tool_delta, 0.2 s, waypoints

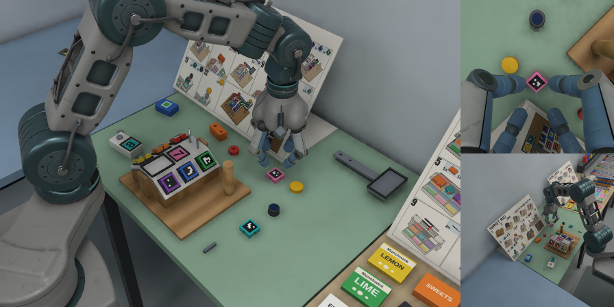R 92 673 740, 0 100 0, -64 0 77, 47, tips 0 -33 157, 33 0 158, 0 33 158, -33 0 158. Base. Camera 747, -1 67 74, 100 1 0

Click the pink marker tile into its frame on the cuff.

R500499520501499501501t500500500i500500500m500500500r500500500 B500500500
